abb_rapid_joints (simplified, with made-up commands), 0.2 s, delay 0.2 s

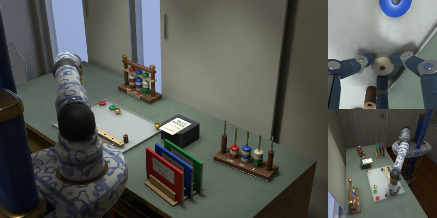R joints -61 81 -19 35 21 66 -39, 423 536 20, 0 1 -100, 4 100 1, 30, tips 0 -22 147, 19 11 147, -22 12 146. Torso joints 571. Base. Camera -578 -989 1029, 62 61 -49, 70 -72 -1
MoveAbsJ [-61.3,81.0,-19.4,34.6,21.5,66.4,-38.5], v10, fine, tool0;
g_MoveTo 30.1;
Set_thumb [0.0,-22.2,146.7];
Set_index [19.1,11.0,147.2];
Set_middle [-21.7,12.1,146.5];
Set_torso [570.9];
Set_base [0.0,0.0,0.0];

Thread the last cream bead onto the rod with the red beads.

MoveAbsJ [-61.7,77.2,-19.3,39.7,21.3,65.2,-39.7], v150, fine, tool0;
g_MoveTo 12.6;
Set_thumb [0.0,-11.8,141.8];
Set_index [4.9,3.0,139.9];
Set_middle [-7.8,4.4,139.9];
Set_base [0.0,0.1,0.0];
